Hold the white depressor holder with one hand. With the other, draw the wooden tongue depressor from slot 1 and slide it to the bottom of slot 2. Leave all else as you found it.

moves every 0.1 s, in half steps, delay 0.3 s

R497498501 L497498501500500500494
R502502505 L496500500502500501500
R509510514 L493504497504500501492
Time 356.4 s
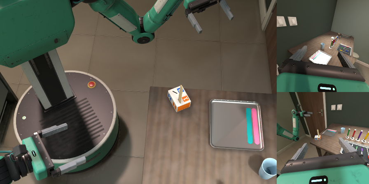C560 R448731337585525547550493414110e343781343 L560731441542518411409506459110e496805500

R523524528500502500500 L486510492507500503500
R538536541 L481516488509500504495
R549544551502502501500 L476520484512500507500
R554552560502504501500 L471524480518500509494
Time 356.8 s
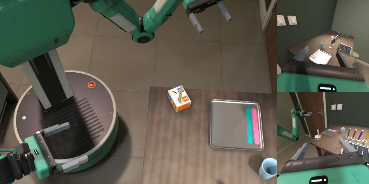C560 R451733340585526546550493413110e344783345 L559733441541521411409506459098e496805501

R556558565502504501500 L466528478522500511500
R556558565502504501500e530540544 L464530477522500511494
R558558566502504501500 L460528476522500511500
R558560566502504501500 L459528478523500511494
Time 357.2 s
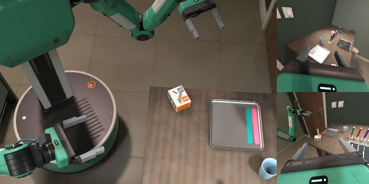C560 R463744352586526545548494412110e348789351 L553738436540534415409505459087e497803505

R556560565502504501500 L459528478523502511500
R556558565502504501500 L459528478523502513494
R558558566502504501500 L457528477523500513500
R558556566502504501500e537528555 L458530475523500511494e536462533
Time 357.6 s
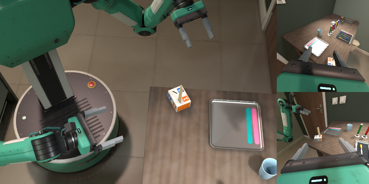C560 R475757365587526543545496411110e354796360 L546745431536550422408504460075e501800508

R559556564502504501500 L460532476522500511500e541448550
R561556564502504501500 L460536476522502511495e545440550
R561556563502504501500 L461540472523502513500e547446529
R562556561502504501500 L461544468523500513494e547448512
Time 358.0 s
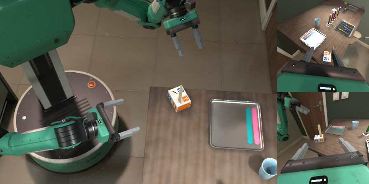C560 R488770379587526541543497410110e361802371 L538752426532565431408503460063e508792515

R565554560 L466544467522500511500e544454502
R567552560500504500500 L469546469518502509494e536466490
R564546557 L477542472514502508500e524482482
R560540551502502501500 L482538476510500506494
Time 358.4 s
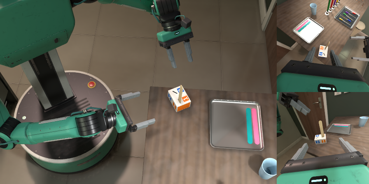C560 R502782392588526539541499409110e370805382 L530761419525578443408501460052e518781519

R548530538502502501500 L486526480507500505500
R532522528e526492510 L491518486506500502500
R518510515e513492494 L494508493
L496502499
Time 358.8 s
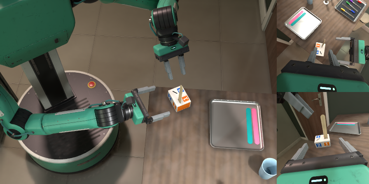C560 R515791402589526538540500408110e379805390 L527770414521584450408500461040e521779515

hold
hold
hold
hold
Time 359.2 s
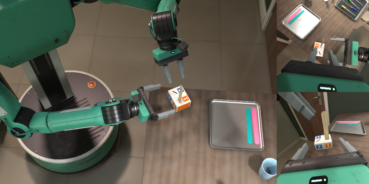C560 R518793404589526538539500408110e380804390 L527771413521585451408500461040e522779514

hold
R496496500 L496496500
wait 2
R499500502 L498498499500502500497
R507504505 L499504497
R515510510 L502514494
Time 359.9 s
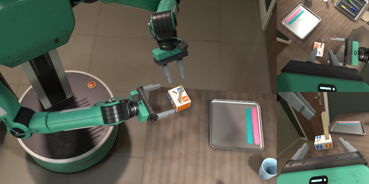C560 R518793404589526538539500408110e380804390 L526771413521585451408500461040e522779514

R530518518500502500500e523484490 L507528488
R543528523e531474476 L509538482500500500496
R549532523e538468478 L511548477
R545532522e541466477 L511552477
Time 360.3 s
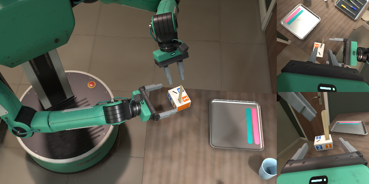C560 R521795406589526538539500408110e382803390 L527774412521585451408500461037e521780514

R528518515e527466463 L506534485
R509506505e514466448
R496498500e505466442
Re507462445 L497496501500500500497
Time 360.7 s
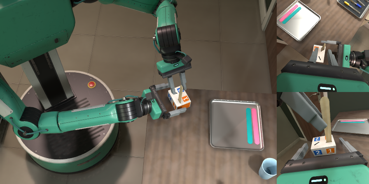C560 R531802410589526537538500408110e390797384 L530784407520585451408500462033e518783514

R502502505e513466460 L501510496
R512508509500500500460e521472480 L507528488
R512508509500500500460e519482495 L508534484
R505502504500500500460e509490499 L505524487
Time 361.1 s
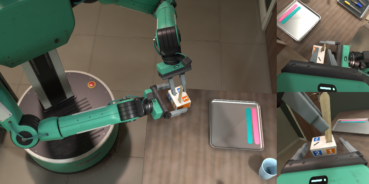C560 R531802410589526537538500407110e391790373 L530785407520585451408500462030e518783514

R497500501500500500460e504496500 L500512494
R496500500498500499490 L499504497500500500497
R496500500498500499490 L498500499500500500497
R496500500500500500490
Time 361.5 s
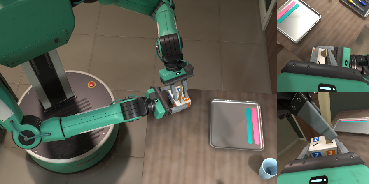C560 R533803411589526537538500407080e393787373 L532791404520585451408500462030e516785513

hold
hold
L499498502500500500489
L501498503500500500473
hold
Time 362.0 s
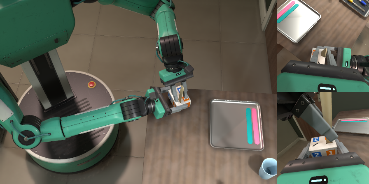C560 R533803411589526537538500407080e393787373 L532791404520585451408500462027e516785513

L497494501
L497484501498500499500
L497472501
L499456504496500499500
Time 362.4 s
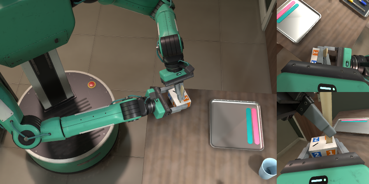C560 R533803411589526537538500407080e393787373 L532791404520585451408500462001e516785514

L499444504496500499500
L496448509496492499500
L495460513498480499500
L493476517501472498500
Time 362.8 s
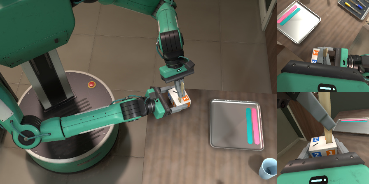C560 R533803411589526537538500407080e393787373 L532783405520584449408499462001e519783513

L495488519501466498500e508494495
L494494521500464500500e516480504
L494498521500464500500e520470508
L492498520500464500500e522468504
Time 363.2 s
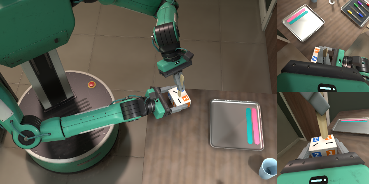C560 R533803411589526537538500407080e393788373 L532778408530583453416500445001e520782511

L492500520502466501500e525470503
L492504520502470501500e523470502
L495506517500472500500e520472504
L494508515500480500500e513478505
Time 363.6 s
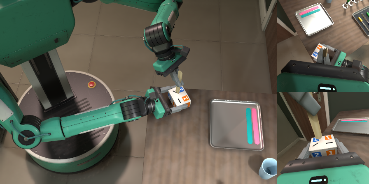C560 R533803411589526537538500407080e393787373 L530778412541583463433499426001e525776512

L494508510500488500500e510482506
L495506507500494500500e509480505
L497504503e510478508
Le510478506
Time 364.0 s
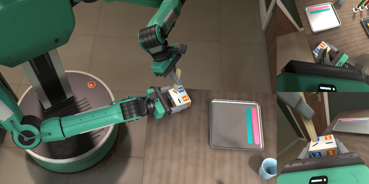C560 R533803411589526537538500407080e393788373 L530780415546583469445499416001e528771513

Le510478506
hold
hold
hold
